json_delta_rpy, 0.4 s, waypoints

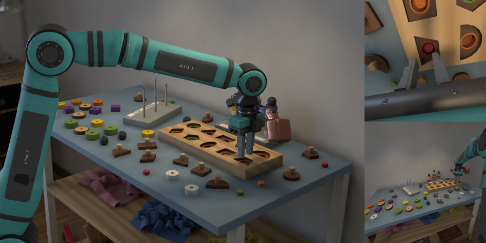R 747 -86 888, 1 0 -100, 91 42 1, 27. Camera 119 -1397 1512, 29 89 -34, 95 -31 1

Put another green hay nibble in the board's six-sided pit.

{"arm": {"position": {"x": -61.3, "y": -112.1, "z": -0.6}, "rotation": {"roll": 0.0, "pitch": 0.1, "yaw": 0.0}, "grip": 0.33}}
